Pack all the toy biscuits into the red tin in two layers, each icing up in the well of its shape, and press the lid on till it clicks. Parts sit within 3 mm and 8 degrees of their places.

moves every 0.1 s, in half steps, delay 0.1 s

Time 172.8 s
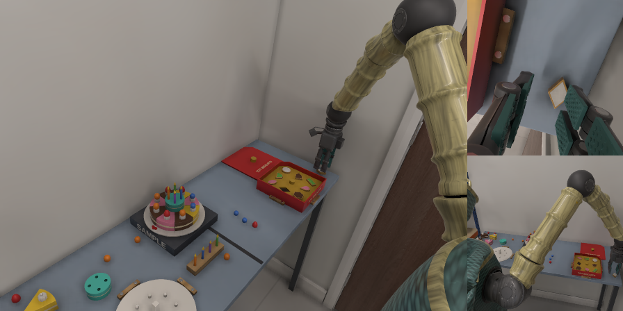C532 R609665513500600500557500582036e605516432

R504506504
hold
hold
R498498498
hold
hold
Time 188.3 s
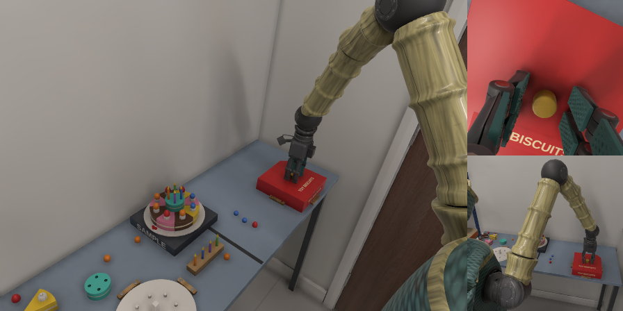C532 R574660486500600501552499586045e584508411

R500474498
R500454496
R500438494
R503424488e516464451
R503418484
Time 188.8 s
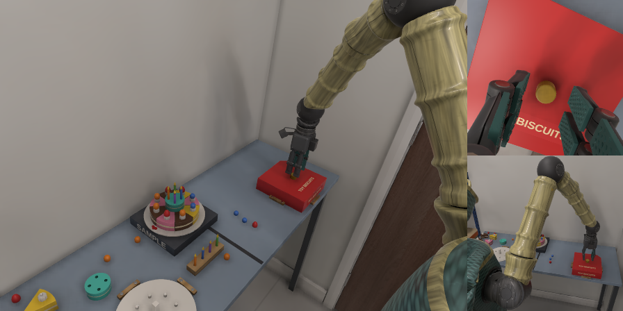C532 R574651485500600501551499586045e585503405

R503420480
R503430478
R503450482
R503472488
R500488494
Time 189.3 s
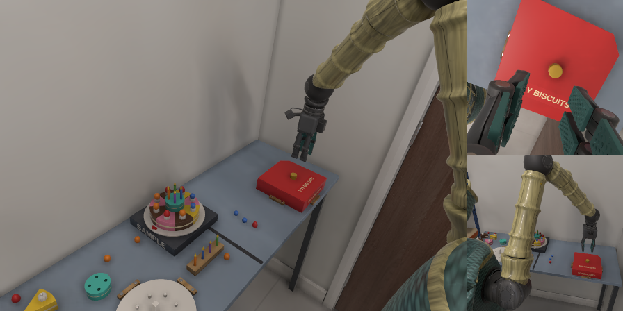C532 R575632480500600501552499586045e589494390

hold
hold
hold
hold
hold
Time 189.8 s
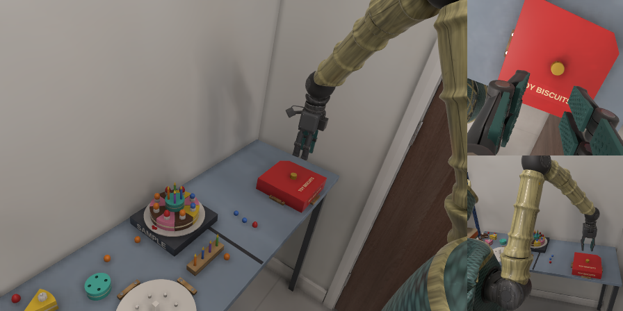C532 R575630479500600501551499586045e589494389

hold
hold
hold
hold
hold
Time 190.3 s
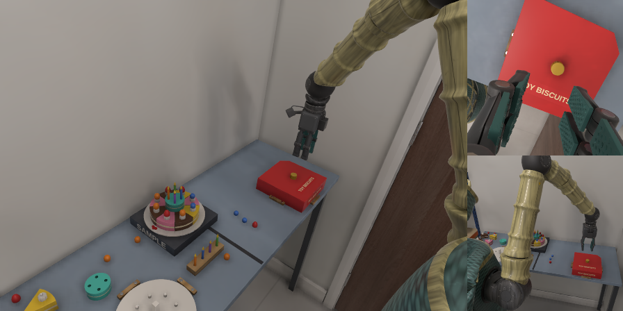C532 R575630479500600501551499586045e589494389

done
